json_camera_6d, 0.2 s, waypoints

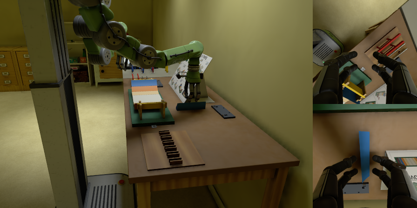R 190 -34 1186, -1 93 38, -16 -37 91, 36, tips 19 -26 147, 18 26 146, -18 26 146, -18 -26 146. L -213 -252 1506, 5 85 52, 52 -47 71, 36, tips 19 26 147, 18 -26 147, -18 -26 147, -18 26 147. Base. Camera 1259, 0 -93 -37
{"right": {"position": [0.190, -0.034, 1.186], "rotation": [-0.987, 0.056, -0.151, -0.161, -0.371, 0.914], "gripper": 0.036, "thumb": [0.019, -0.026, 0.147], "index": [0.018, 0.026, 0.146], "middle": [-0.018, 0.026, 0.146], "ring": [-0.018, -0.026, 0.146]}, "left": {"position": [-0.213, -0.252, 1.506], "rotation": [-0.853, -0.235, 0.466, 0.519, -0.469, 0.715], "gripper": 0.036, "thumb": [0.019, 0.026, 0.147], "index": [0.018, -0.026, 0.147], "middle": [-0.018, -0.026, 0.147], "ring": [-0.018, 0.026, 0.147]}, "base": [0.000, 0.000, 0.000]}

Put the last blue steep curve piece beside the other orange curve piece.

{"right": {"position": [0.189, -0.030, 1.189], "rotation": [-0.987, 0.057, -0.153, -0.163, -0.371, 0.914], "gripper": 0.036, "thumb": [0.019, -0.026, 0.147], "index": [0.018, 0.026, 0.146], "middle": [-0.018, 0.026, 0.146], "ring": [-0.018, -0.026, 0.147]}, "left": {"position": [-0.213, -0.252, 1.507], "rotation": [-0.853, -0.236, 0.465, 0.519, -0.468, 0.715], "gripper": 0.037, "thumb": [0.019, 0.026, 0.147], "index": [0.018, -0.026, 0.146], "middle": [-0.018, -0.027, 0.147], "ring": [-0.018, 0.027, 0.147]}, "base": [0.000, 0.000, 0.000]}
